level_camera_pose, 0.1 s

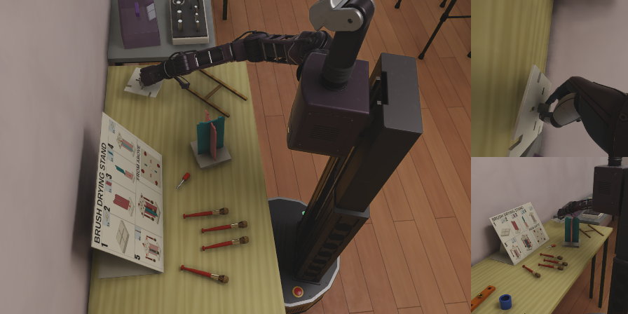R -273 1169 1071, -44 67 60, -81 -1 -58, 5, tips 13 27 104, 13 53 105, 5 37 54, -8 33 49, -18 34 44. Base. Camera 1240, 4 84 53, 100 -5 0
R432792518456567560419499442005t500500500i500500500m500500500r500500500l500500500 B500500500

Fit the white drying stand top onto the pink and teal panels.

R432792518457567560419499442000t502518494i502483494m500500499
